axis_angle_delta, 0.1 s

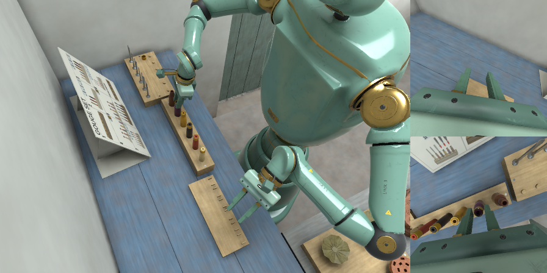R 406 -242 888, 21 -3 -98, -18 -98 0, 26. L 438 246 964, 78 19 -60, 25 -97 1, 36. Base. Camera 688 425 1814, -28 -45 -85, -89 45 6

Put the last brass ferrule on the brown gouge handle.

right position: 0.0 -0.7 1.5; rotation: 0.08 -0.73 -0.68 0.4; gripper: 2.6
left position: 0.0 0.0 0.0
base: 0.0 0.0 0.0
